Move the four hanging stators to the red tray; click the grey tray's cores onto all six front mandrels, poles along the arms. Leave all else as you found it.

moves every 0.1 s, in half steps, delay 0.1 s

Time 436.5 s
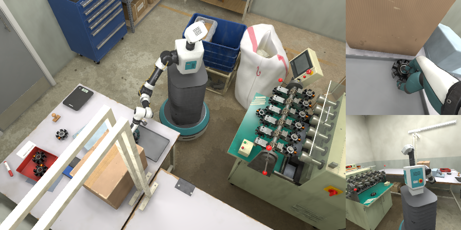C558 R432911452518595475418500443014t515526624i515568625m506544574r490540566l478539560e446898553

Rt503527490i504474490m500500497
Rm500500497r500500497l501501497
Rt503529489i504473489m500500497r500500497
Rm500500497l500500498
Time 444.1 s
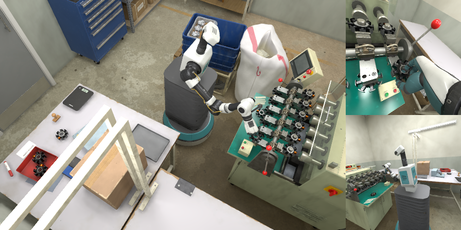C558 R644873443525597503527496404012t518529624i518566625m507545563r490543556l478542551e587883507

R525514486
R512510495498502498500
R502510500
R498506502
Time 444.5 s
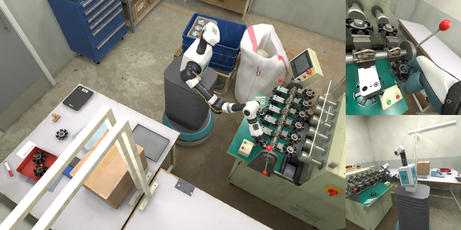C558 R649877440525597502525496403012t517529624i519566625m507545563r490543556l478542551e588883508

Rt504527490
hold
hold
hold
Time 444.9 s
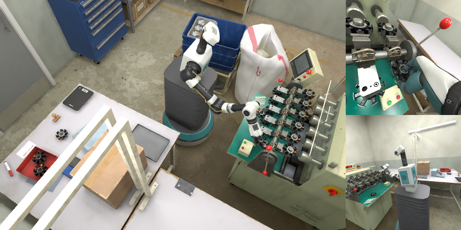C558 R649878440526597502525495403012t518529624i519566625m507545563r490543556l478542551e588883508

R500500502t502517495i500482494
Rt500503499i500497499
Rt500498500i500502500
Rt500496500i501503500
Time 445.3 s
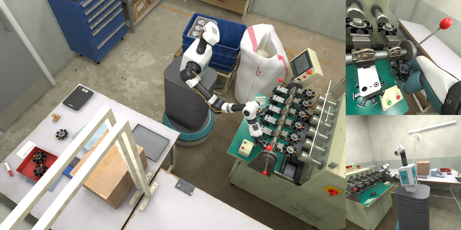C558 R649878440526597502525495403014t518527624i518568625m507545563r490543556l478542551e588883508

Rt499492500i500505500m500500502r500499501l500499501
Rt498492500i498506500m500499506r500499502l500500503
Rt498496500i497504500m500498507r500498506l500499504
Ri497500500m500499507r500499504l501498506
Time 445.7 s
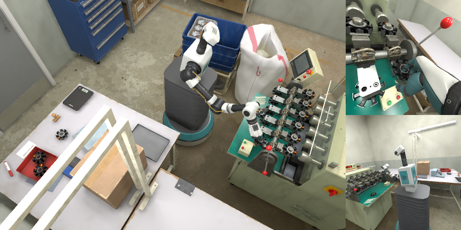C558 R649878440525597502525495403024t516520624i517574625m507543568r490542558l478541554e588883508

Rm500500506r500499506
Ri499499500r500499505l500500502
R500490502l500500502
R498476502t499500501
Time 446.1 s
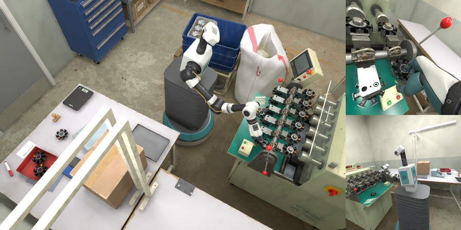C558 R649878440525597502525495403023t516520624i515573625m507543573r490540565l478540558e588883508

R498462500502500496500r500500501
R498460496503500490500
R497464490504500482500
R497474484504500472500l501499500
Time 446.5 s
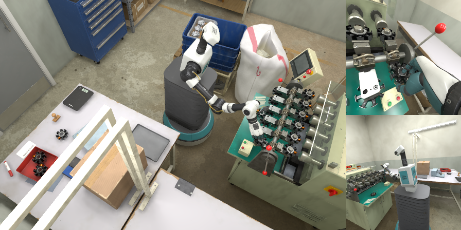C558 R649871439532595504525495403023t515520625i515573625m507543574r490540566l478540559e587880505

R496480480505500465500
R496484478507500463500
R498484480507498465500
R499486484505498469500
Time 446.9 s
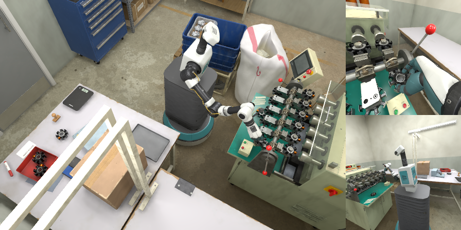C558 R650868434553584508524494403023t515520625i515573625m507543574r490540566l479539559e579884499

R499490492502500478500
R498492498
R498496502500500496500
hold
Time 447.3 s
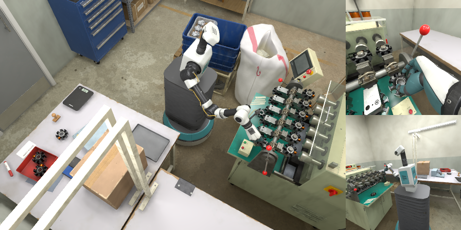C558 R650867433561579509523493403023t515520625i515573625m507543574r490540566l479539559e575886497

hold
R500496502
Rt500498500i500504501m499500503
Rt500489501i501513502m499501516r500498509l500499503
Rt500478501i501524501m498518539r498507535l501499520
Rt500472498i504525498m498551546r496538553l498518544
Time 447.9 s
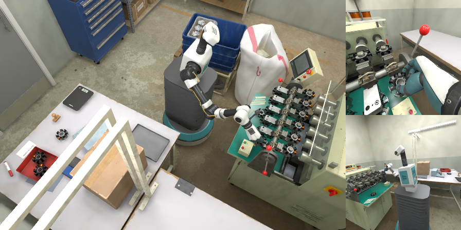C558 R650867433561579509523493403034t515514626i515582627m506543584r490538572l479538561e575886497

Rt500478497i504518497m498556534r496563544l492552543
Ri505509498m500544512r498552521l490563522
Rm500521501r502532502l495543501
Rr501514498l500519494
